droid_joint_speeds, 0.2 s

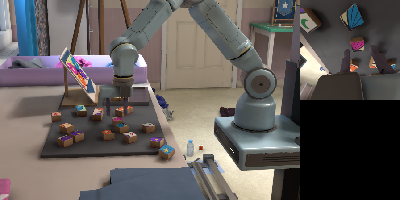R joints 11 36 33 102 -40 57 -78, 557 105 60, 0 1 -100, 99 11 1, 44. Torso joints 375. Camera 625 1346 482, -12 -95 -30, -99 12 1

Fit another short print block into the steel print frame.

[-0.03, 0.09, -0.06, 0.03, -0.02, -0.14, 0.10, 0.39, 0.000]
